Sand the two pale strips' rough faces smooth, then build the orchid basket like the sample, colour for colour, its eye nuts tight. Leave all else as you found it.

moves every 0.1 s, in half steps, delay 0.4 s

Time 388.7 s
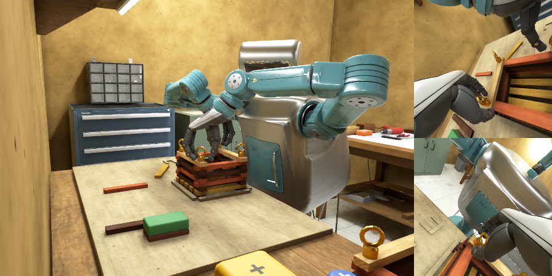C511 R511551504501600500581499558027t515526624i521568626m504568625e470514553 L498551458500600500599500484028t515474624i521431625m504431625e583500412

Rt501511497i500493498m500497499 Lt501486495i499509497m500505498
Rm500497499 Lt501488496
R502500500500512500500t501511497i499493498 L500498498500512500500
R500500500500534500500 L502498498500532500500
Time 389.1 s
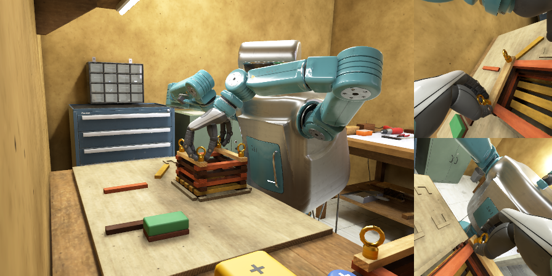C511 R511551504500600501570500571014t515532624i521561624m504562625e473514548 L498551459500600500600500502014t515467624i521438625m504437625e580496414

R500500500500556500500t501512497i499492498m500498500e476498542 L503498497500554500500
R500500500500572500500t502512496 L503500497500572500500
R500500500500582500500t501507498i500494499e470492569 L503500495502582500500
R500500500500584500500t502507498i500494498 L501500494502586500500
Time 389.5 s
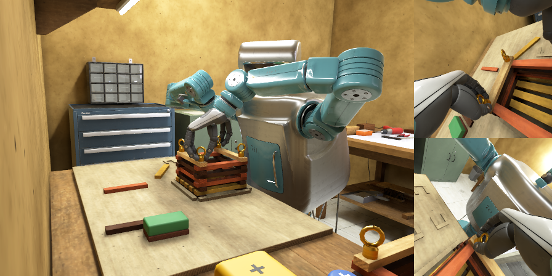C511 R511551504500600500575500566011t515534624i521559625m504560624e472514549 L498551459501600500600499495010t516464623i521440625m504439624e581496414

R500500500500584500500e478482579 L501500496500586500500
R498500500500584500500t502509498i499493498 L499500496500586500500t499491497i500509497m501504499
R500500500498584500500t502508498i499494498e491470578 L499500496500586500500e444518510
R500500500498584500500t502509497i499492497 L499500496500586500500
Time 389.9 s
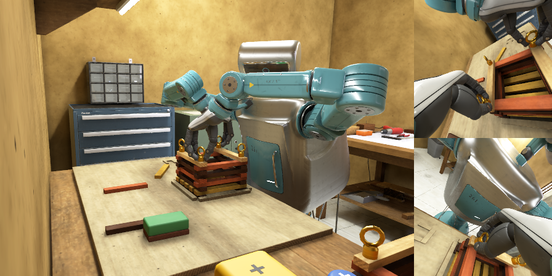C511 R511551505500600500598500519011t514534624i521560625m504560625e467513560 L499551458501600500584500446010t517463623i521439625m504439624e582504411

R500500500498586500500t503510497i499491497m500497499 L498500498500586500500
R500500500500586500500t503511496m500496498e519438562 L498500498500586498500e424508528
R500500500500584500500 L498500498500586498500t498492497
R500500498498584500500e548408535 L498500500500586500500t498496499i499505499m500503499
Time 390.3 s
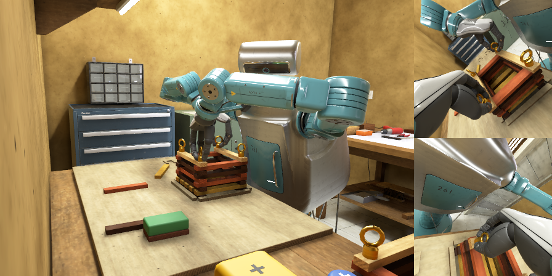C511 R511551505500600500591501459011t515534624i521560625m504560625e463509576 L498551457500600500537500407010t516463623i521439625m504438625e573510411

R500500498498578500500 L498500502500578500500
R501498496500566500500e549428503 L500500502500566500500
R501498496500546498500t501505499i499495499m500499500e528462494 L500500502500546500500t500497499i500502499m500501499
R500496498498524500500t500501500i500501500m500501500 L500498502498522500500t500499499i500499500m500499500
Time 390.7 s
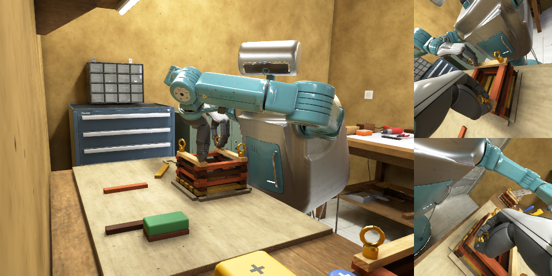C511 R511551505500600500550500413010t515535623i521560625m504560624e467496588 L498551457500600500475500403010t515463623i521439625m504438625e557512416

R500496500500494500500t500500499i500502500 L500498500498492500500t500500499i500498500m500498500
R498500502500462500500t500500499i500502500m500502500 L500498498500460500500t500500499i500498500m500498500e529494480
R495502503500438500500t500499500i500502500m500503500 L498500498500436500500t500501500i500497500m500497500
R495500503500422500500t500498500i500503500m500503500 L500500498500422502500t500502500i500497500m500497500
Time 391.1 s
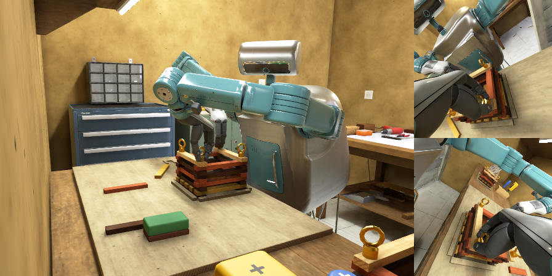C511 R512551504500600500511500401011t515533624i521559625m504559624e476482590 L498551457500600501438501422012t516466624i521440625m504439624e546513423

R496500501502412500500t500490501i500509500m500508501 L503500497500412500500t499509501i500491500m500493501e575494459
R496502499500404500500t500491501i500510500m500508501 L505500497500406500500t500509501
R498502498500402500500i500506500 L504500501500402500500t500508501i500495500
R498500498500400500500i500501500m500503500e493550419 L503500503500402500500m500498500e582484479
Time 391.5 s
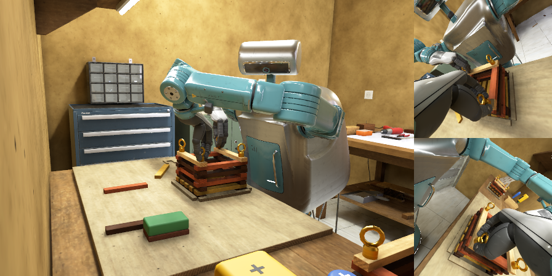C511 R511551505500600500541500409016t515532624i521563626m504562624e471489591 L498551457500600500466500406016t516467623i521436625m504436625e551512420

R498500498500400500500 L503500503502402500500
R498500498500402502500e516524409 L503498503502402500500e567468494
R499502496500404502500 L501498504502404500500
R502502498500406502500e532504413 L501500506500406500500
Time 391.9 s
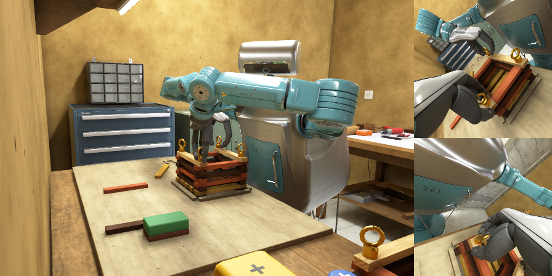C511 R511551505500600500589500455033t515523624i521572626m504570625e463508581 L498551457501600499534499406032t515476624i521429625m504430625e568511412

R502504498500410502500t500505500i500496500m500497500 L499502506500412500500t500496500i500502500m500504500
R502502500500422502500t500510500i500490500m500491500 L495500505502422502500t500491500i500508500m500509500
R503502503500438502500t500513500i500487500m500488500e526490457 L493498503502436502500t500488500i500511500m500512500
R502502502502464502500t500502500i500498500m500499500 L496498501502462500500t500490500i500511500m500505500
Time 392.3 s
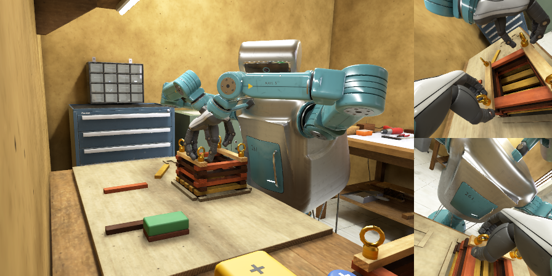C511 R511551504501600500597499525034t515523625i521571626m504571625e465514562 L499551458501600500587499450034t515477624i521429625m504429625e581504411

Rt501506498i499496498m500499499 L498500502500486500500t500496500i500504500m500506500
R500500500t501511496i499494497m500498498 Lt500500499i500499500m500502500
Rt501515495i499491497m500495498 Lt500495498i500503499m500503499
Lt501489496i500506498m501503498
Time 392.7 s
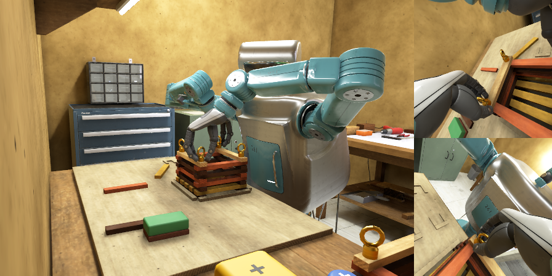C511 R511551504501600500571500570014t515532625i521561626m504562625e472514549 L498551459500600500600500499015t515468624i521437625m504439626e581496414

Lt501493498i500504499
Lt500492498
L502500502i499504499
Lt500491498m500504499
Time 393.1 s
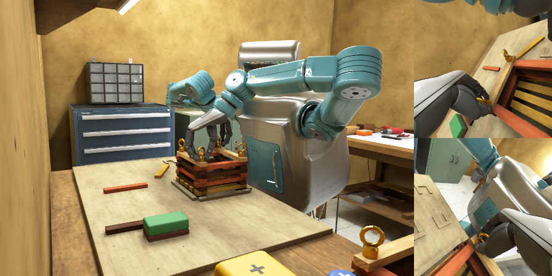C511 R511551504500600501570500572011t515534624i521560624m504560624e473513548 L498551459500600500600500502011t515466624i521440625m504440626e580495415

Li500505498
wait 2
R500498500498514500500 L502500500500514500500
R500498500498536500500 L504500499500536500500
R500500500500558500500e478492544 L505500497500558500500
R498500500500574500500 L505500497500574500500t500492497i499506498m500505497
R500498502500582500500t504511497i500492498m501497500 L505500495500582500500t500491497i499508498m500506497
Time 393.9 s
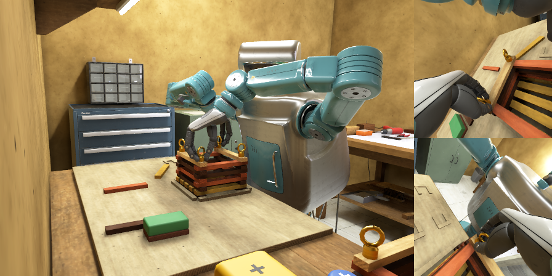C511 R511551504500600501571500571011t515534624i521560625m504560624e473513548 L498551459500600500600500501010t515465624i522440625m504440626e580495415

R500500502500584500500e473490578 L501500494500586500500t499490496
R500500500500586500500 L499500494500586500500i499509497m501507497
R500500500498586500500t502509497i499492497m500495497e486474581 L499500496500586500500
R500500500498584500500 L499500496500586500500
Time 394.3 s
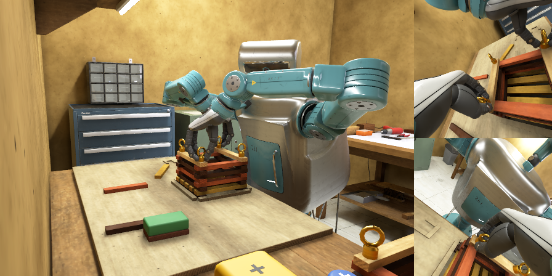C511 R511551505500600500594500533010t514536623i521560625m504562624e468512557 L499551458500600500591500458009t517463624i522439625m504440626e583501412

R500500500498584500500 L499500496500586500500e433512516
R500500500498586500500e512450566 L497500495500586500500
R500498500498586500500 L497500495498584500500
R502498498498584500500e539416547 L497500497500584502500
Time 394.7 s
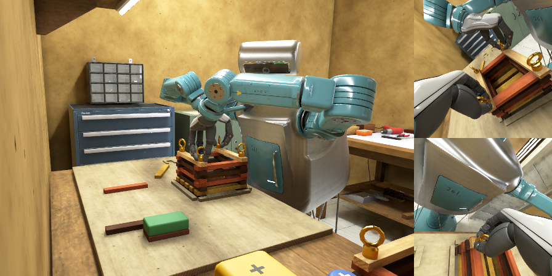C511 R511551505500600500596500472009t516536623i521559625m504562624e464509573 L499551458500600500549500413008t517463623i521440625m504440625e576509410

R503498497500584500500t500508498i500495499m500496499 L497500497500584502500
R503498497500578498500t500505498i500498499m500497499 L498498500500578500500
R503498497498566498500e545438502 L500500502498566500500t497491497e449496536
R503498497498544500500t500503499i500499499m500498499e519474496 L500498502498544500500t499495499i500503499m500503499
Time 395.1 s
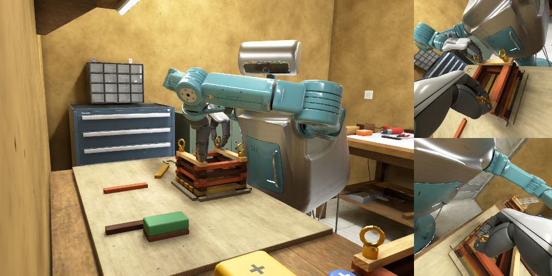C511 R511551505500600500561500421009t516536623i521558624m504561624e466499587 L498551457500600501489501401008t517463623i521440625m504440625e561512415

R501496496500520500500t501501500i500500501m500500499 Lt500499500i500499500m500499500
R500496500500490500500t501500500i500501501m500501500e475532501 L500496500500488500500t500500499i500498500m500498500
R497498503500460500500t501500500i500502500m500502500 L500498498500458502500t500500499i500498500m500498500
R495502505500436500500t500499500i500503500m500503501 L498500498498436500500t500501499i500497500m500498500
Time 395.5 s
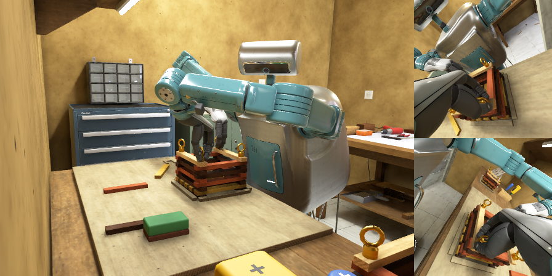C511 R512551505500600500515500401010t515534623i521558624m504561624e476481591 L498551457500600501441501419009t517464624i521441625m504441625e548513422

R495502503502422500500t500497500i500504500m500504500 L501500496500422500500t500503500i500497500m500497500
R496500501502414500500t499491500i500511500m500508500 L503500497500414500500t499510501i500490501m500490500e577492460
R496500499500408500500t499491500m500506500 L504500499500408500500t498510501i500489500m501489499
R497500497500402500500m500504501e480568432 L504498501500404500500i500493500m501494500
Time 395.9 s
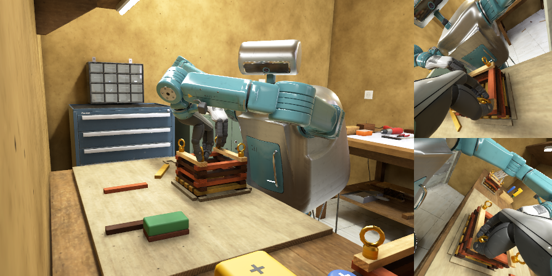C511 R512551505500600499529499404013t516533624i521560625m504563624e472487591 L498551457500600500454500411013t517466623i522438625m504438626e549512422

R497500497500400500500t500496500 L504498501502402500500t499504500i499500500m500499500
R499500496500400500500i500500501e505534411 L503500503502402500500e580474483
R499502496500402502500 L503500505500402500500i500502500m500501500
R501502496500404502500e524516411 L503498507500404500500
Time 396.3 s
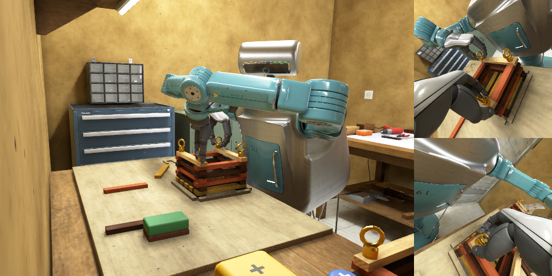C511 R511551505500600500574500433028t515526624i521569625m504570624e463505585 L498551457500600499507499400030t516473624i522429625m504429625e563511414

R500502498500406502500e531502417 L501500506502406500500
R500502498500412502500t500502500i500496499m500497500e535490426 L497500505502412502500t500498500i500503500m500503500
R502502500500422502500t500508500i500490499m500492500 L495500505502422500500t500492500i500509500m500509500e492464517
R504502501500438502500t500511501i500488500m500488500 L493498503500436500500t500489500i500512500m500512500e479484510
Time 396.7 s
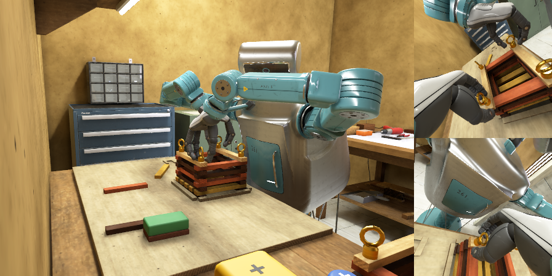C511 R511551505501600500600499508033t515523624i521571626m504571625e464514567 L499551457501600499577499436034t515477624i521429625m504428625e579506411

R502502500500464502500t500510500i500491500m500490500 L496500501500462500500t500490500i500510500m500511500
Rt500500501m500495500 Lt500497500m500506500
R500498500t500502499m501500500 Li500499499m500500499
Rt501508497i499495498m501500499 L500500500500500500500t500497499i499504499m500502499
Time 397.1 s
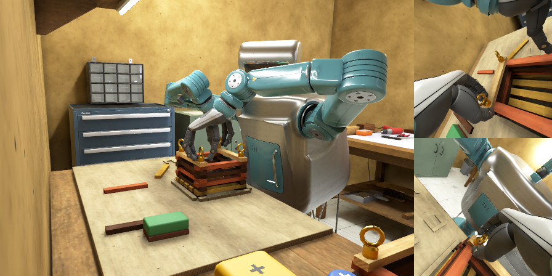C511 R511551505501600500577499564023t515527624i521564625m504566625e470514552 L498551459500600500600500491023t515473624i521435625m504434626e582497413

Rt501514495i499492497m500498498 L500500500t501491497i499508497m500504498
R500500500500504500500t502517494i499489496m500496498 L502498500500504500500t501489496i499509497m500505498
R500498500500520500500t503525490i499482492m500494497 L502498498500520500500t501486495i500511496m500506497
R500498500500536502500t504528488i499480491m500493497 L504498499500536500500t501485495i499512496
R500498500500552502500i499480491e482492537 L504498499500552500500t501483494i499513495m501507497
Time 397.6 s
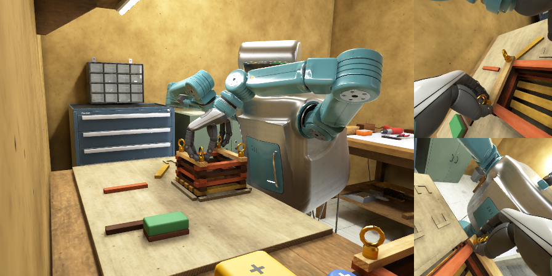C511 R511551504500600500570500571013t515531624i521559626m504559625e472514548 L498551459500600500600500502013t516467624i521440625m504440625e580497414

R500498500500562500500t505528488i498479491m501493497 L504498499500562500500t500481493i499515494m501508497
R500496500498566500500t505525489i496482492m501492496 L503498497502566500500t500479491i499517493
R500498500498566500500t506523491i493487494m501490496e476492562 L501498496502566500500m501508496
R502498500500566500500t506518493i493493496m501491496 L499498496500566502500t500481492i498515494
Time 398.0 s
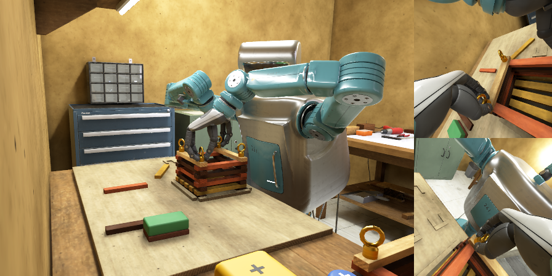C511 R511551504500600500579500561009t514534623i522558625m504557623e471514551 L498551459500600500599500488008t517465623i521441625m503441625e581499413

R500498500500566500500t506514495 L498498498500568502500t499482493i499514495m501507497
R499500496498568500500t506512496i497492497e491476561 L498498498500568500500t499482493i499513495m500506497e460516504
R499500494498568502500t506511496i497493497m501489496 L498498498500568500500t499483493i499512495
R497500493500568502500t501509496i498496498 L500498498500566500500t499484494i499511496
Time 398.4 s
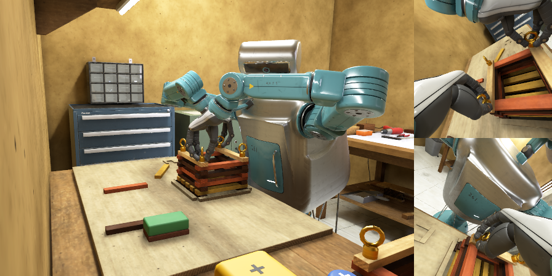C511 R511551504500600500598500519002t513539622i525552623m503561625e466513562 L499551458500600500584500445008t517464623i521442625m504442625e581506410

R497500493500568500500t499508497i499499499 L500498500500566498500i500510496m501505498
R495500493498568500500t498511495i499500500m502489495e510460549 L500498500500568498500t500484495e440504520
R495500493498566502500t499513494m502486494 L500498500500568500500t500485495
R496498491498566502500t499515494i499499500m501485494 L500498500498568500500i499509497
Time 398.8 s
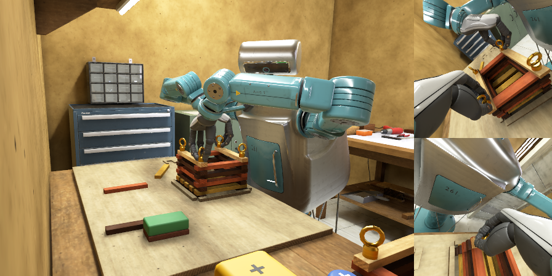C511 R511551505500600500596500471000t519541622i521550622m503562625e463508575 L498551458499600500548500412008t516465623i521443625m504442625e574510410

R496498491498568502500i499494498m501488495e532430530 L500498500498568500500e438498529
R495498493498568502500e544420522 L502498500498568498500
R495498493498564502500t500515494i500496498 L504498501498564498500
R495500493500556502500t500514495m500489496e539442500 L504498501500556498500t501486495i499506497
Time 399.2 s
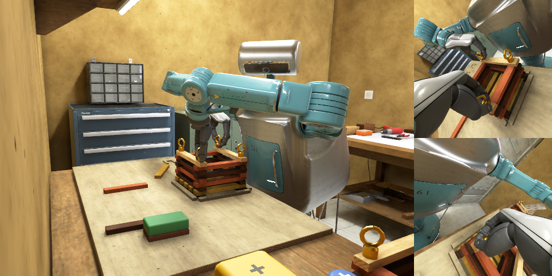C511 R512551505500600501571501429001t518539622i521549622m504561625e465501586 L498551457499600501502501400008t515466624i522444625m504442625e562513414

R495498495500544502500t499510497i500498499m500493497e522472495 L503498503500546500500t501490497i499503499m500504499
R495496497500526502500t499501499i499500500m500499499 L501498504498526500500t500497499i500499500m500501499
R494496499500504502500t498496501i500502501m500502501 L501496504498504500500t499500500i501497501m500499500
R494496501500474502500t498496500m500503500 L500496500498472500500t499501500i501496501m500498500
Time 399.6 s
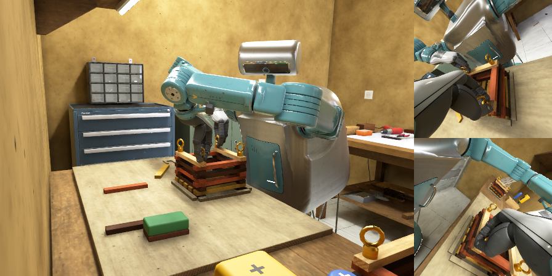C511 R512551505500600500530500405001t518538623i520549622m505560625e473485590 L498551457500600501455500411008t515467624i521446624m504441625e550513420

R491498502500446502500t498496500i500503500m500503500 L500498498498446500500t499500500i500496501m500498500e539496474
R489500502500426502500t498497500i500503500m500503500 L500500498498426498500t500501499i500496500m500497500
R490502500502414502500t498492501i500511501m500506500 L500500498500416500500t500505500i500492501m500493500e568494462
R490502498502406500500t497486501i500519502m500509500 L500502498500408500500t500509500i500488501m500490500
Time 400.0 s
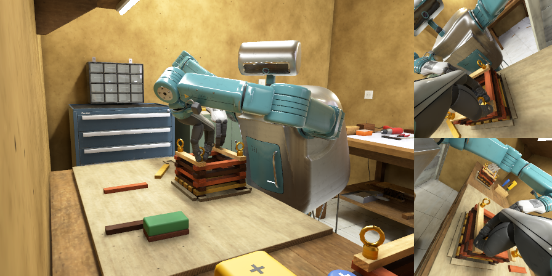C511 R512551504500600500511500401000t520539622i520548622m504561625e476482590 L498551457499600501438500421010t516469624i521446624m504441625e547513423

R493500496500402500500t497484501i500521502m500506500 L502500498500404500500t500507500i500489500e587486466
R497502497500400500500t498492501i500515501 L504500501502402500500t500504500
R498502498500400500500t499499501i500504501e501542414 L505498503502402500500i500497500
R500500498502400500500i500498500 L503500503500402500500
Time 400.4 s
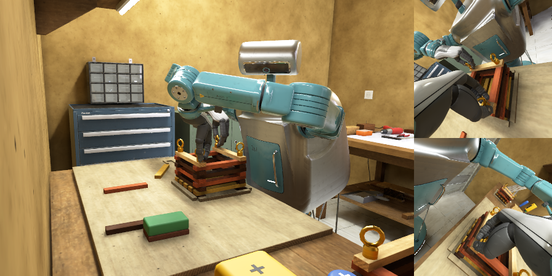C511 R511551505499600500556500417012t518533623i521555623m504565625e466497588 L498551457500600500483500402018t515471624i522440625m504437625e557512416

R500500498502402500500i500496500 L501500504500402500500
R500502500502404500500e528514412 L501500504502404500500e539460507
R502502500500408502500t500502500i501500500m500499500 L499500506502408500500t500499500m500501500
R504502501500418502500t500507500i500495500m500493500 L497500505502418500500t500493500i499506500m500507500
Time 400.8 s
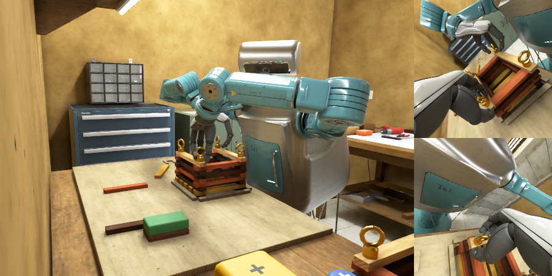C511 R510551504500600499597500474038t515521624i521575625m504571625e463511574 L499551457500600500551499414034t515477624i522429625m504429625e575510410

R503502503502430502500t500512500i500490500m500488500e530492445 L493500503500428502500t500488500i499512500m500512500
R502502502502454502500t500512500i500489500m500488500 L494500501500452502500t500489500i500512500m500512500
R500500500500480502500t500505500i500490500m500494500 Lt501498499i500501499m500500499
R500500500500496500500t500499499i500495500m500497500 Lt501491496i500505497m501501497
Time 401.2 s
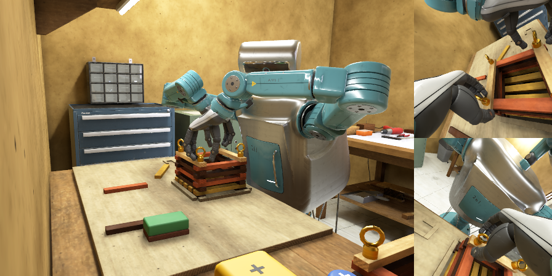C511 R510551504500600499591500543034t515522625i521571625m504571625e468514556 L499551458501600500594499467034t515478624i522429625m504429625e583502411

Rt500505498i500499499m500499499 L502498500500498498500t502481492i499512494m501505496
R502500500t501513496i500496498m500497498 L502498500t503476489i499517493m500508496
Rt502519495i499493497m500495498
Rt503525491i499488495m500493497 Lt502480491i499516494m500510496
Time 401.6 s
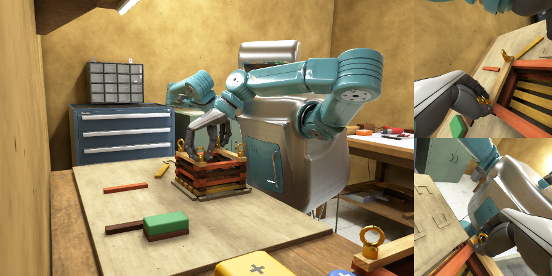C511 R510551504500600500570500571013t515531625i521560625m504559625e472514548 L498551459499600500600501501014t515467624i521438626m504438626e581497414

Rt503527490i499486495m501492497 Lt499493498i500505499m501505499
Rt503524490i499488495m501494497 Lt497506502i500496501m501500500
Rt503523491i499490496 Lt496508502i500495501m501499499
Rt502520492i499491496 L501502496500500500500t496508502i500495500m501499499
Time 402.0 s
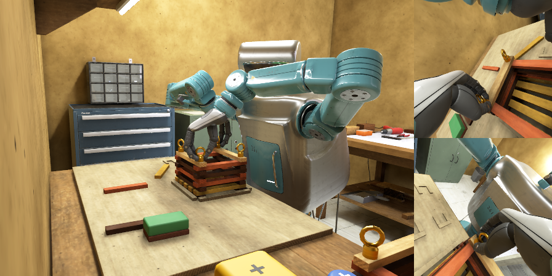C511 R511551504500600500570500571010t515533624i521559625m504557625e472514548 L498551459500600500600500502006t518460621i521441623m503437624e580497414

Rt502519494i500491497m500495498 L501502496t497506501i500496500m500498499
Rt502518494i500491497 Lt498504501i500497500m500498500
Rt502517494 Lt498503500i500497500
Rt502516494i499492497 Lt499501500i500499500
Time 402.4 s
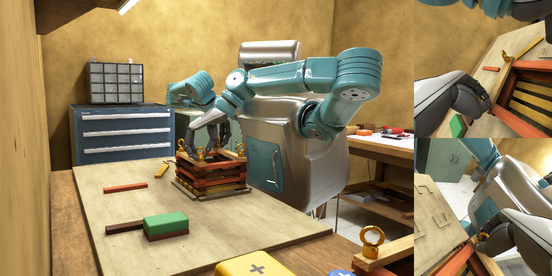C511 R511551504500600500570500571008t515534624i521558624m504557625e472514548 L498551459500600500600500502007t519460621i521439624m504435625e580496414

Rt501515495i499493497m501495498 Lt499503501
Lt499505502i500498501m500498501
Lt499506502
Rt502516494 Lt500505501i500498501
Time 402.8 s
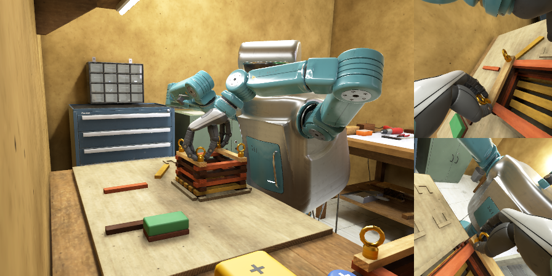C511 R511551504500600500570500571008t515534624i521559625m504557625e472514548 L498551458500600500600500502018t516467622i522434624m504433624e581497414

Rt502517494i500492497 Lt500504500i500498500m500499500
Rm500495497 Lt500503500i500499500
Rt502518494i499491497m500494497 Li500498500m500499500
L498500500t500503500i500497500m500498500
L496500499t500500501i500499500m500501500
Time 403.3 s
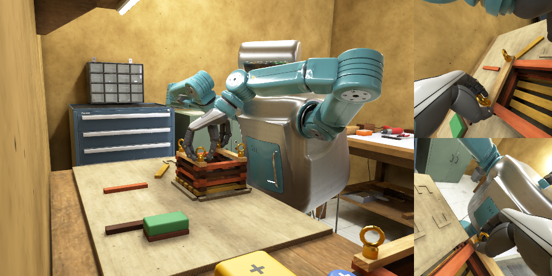C511 R511551504500600500570500571009t515534624i521559624m504557625e472514548 L498551458500600500600500502026t515473624i522432625m504432625e581497414

Lt500494500i499506500m500507500
Lt500488500i499510500m500512500
Lt500489500i500511500m500510500
Lt500497500i500504500m500505500
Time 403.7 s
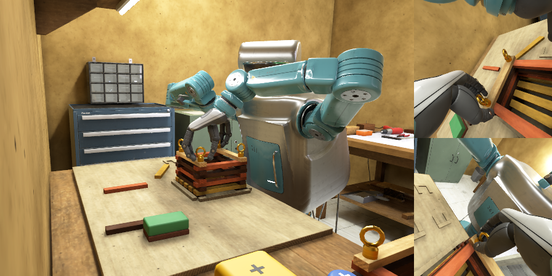C511 R511551504500600500570500571009t515534624i521559624m504557625e472514548 L498551458500600500600500502032t515476624i522429625m504430625e580497414

Li500499500m500501500
L500500500t501495498i500502499m500502499
Lt501489497i500506498m500504498
R500496500500512500500e496492509 L502500500500514500500t501486495i500509497m500505497
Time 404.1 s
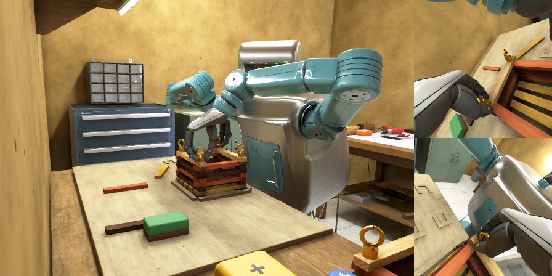C511 R511551504500600500570500571009t515534624i521559624m504557625e472514548 L498551458500600500600500502013t515467625i521439625m504440626e580497414

R500496500500530500500 L502498500500532502500t502481493i499511496m501507497e514514491
R500496500500548500500t501513496i500494498m501495498 L502498498500550500500t502481493i499512496m501507497
R500498502500560500500t501510497i500495498m501496498 L505498497500564500500t501481493i499513495m501508497
R500498502498564500500e476492552 L503498497500572500500t500482493m500507497
R500498500498566500500t502512496i499494498m500494497 L500498498500574500500i499514495m500507497
